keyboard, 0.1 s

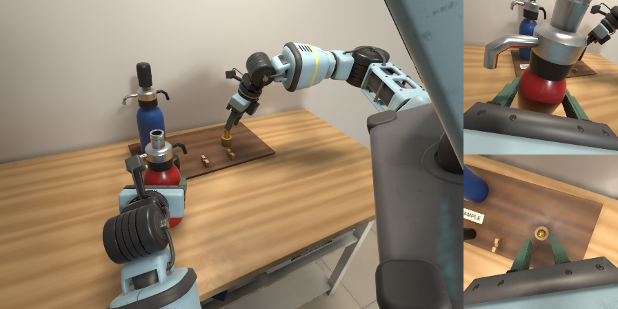R 26 406 751, -32 93 18, 50 0 86, 36. L -129 393 435, -6 36 93, 100 -1 6, 78. Base. Camera 504, 4 58 82, 100 -6 0

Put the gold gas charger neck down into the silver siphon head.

R> a2 f7 w2 L> x10
